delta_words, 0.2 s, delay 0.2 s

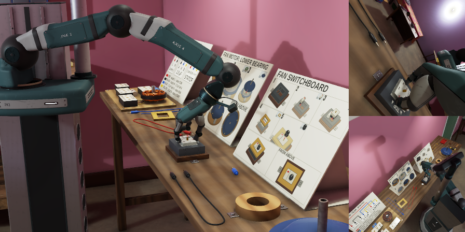R 29 451 1465, -9 94 32, -96 0 -27, 24, tips 15 19 124, 16 73 125, 6 43 67. Base. Camera 509, -1 25 97, 100 3 0

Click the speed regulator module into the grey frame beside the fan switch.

R up 1 open 4t500497500i500504500 B500500500
